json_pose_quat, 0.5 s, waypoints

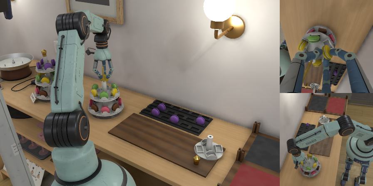R 272 -494 1030, -6 6 -100, -34 -94 -4, 23, tips 0 -19 146, 17 9 147, -17 9 147. Base. Camera -681 469 1656, 53 -70 -48, -80 -59 -1
{"arm": {"position": [0.272, -0.494, 1.030], "rotation": [0.026, -0.984, 0.172, 0.032], "gripper": 0.023, "thumb": [0.000, -0.019, 0.146], "index": [0.017, 0.009, 0.147], "middle": [-0.017, 0.009, 0.147]}, "base": [0.000, 0.000, 0.000]}

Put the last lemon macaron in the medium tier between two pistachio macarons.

{"arm": {"position": [0.271, -0.495, 1.012], "rotation": [0.030, -0.985, 0.168, 0.034], "gripper": 0.008, "thumb": [0.000, -0.017, 0.145], "index": [0.012, 0.007, 0.145], "middle": [-0.012, 0.008, 0.145]}}
